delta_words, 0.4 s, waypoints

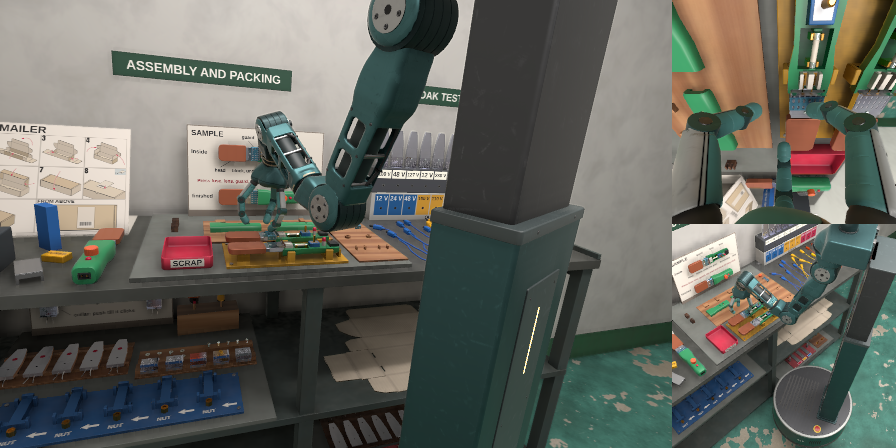R -166 280 982, -18 98 -6, -18 -9 -98, 60, tips 0 -38 152, 33 19 153, -33 19 152. Base. Camera 357, 2 27 96, 100 -8 0

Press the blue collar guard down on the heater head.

R down 15 away 3 tipaway 0 close 1t500500500i500500500m500500500 B500500500
